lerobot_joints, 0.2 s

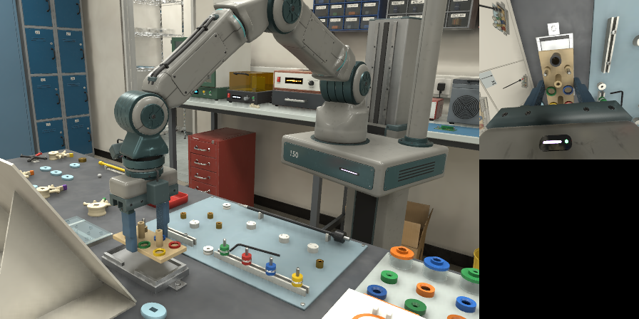R joints -15 59 -8 70 9 51 79, 692 117 62, 0 0 -100, -96 -27 -1, 57. Torso joints 544. Camera 922 724 385, -56 -79 -27, -82 57 2
{"j1.pos": -14.8, "j2.pos": 59.0, "j3.pos": -7.8, "j4.pos": 70.0, "j5.pos": 8.7, "j6.pos": 51.3, "j7.pos": 79.4, "grip.pos": 52, "t1.pos": 544.3}

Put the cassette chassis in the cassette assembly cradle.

{"j1.pos": -13.3, "j2.pos": 60.7, "j3.pos": -7.5, "j4.pos": 69.0, "j5.pos": 8.5, "j6.pos": 50.6, "j7.pos": 77.3, "grip.pos": 43, "t1.pos": 544.3}
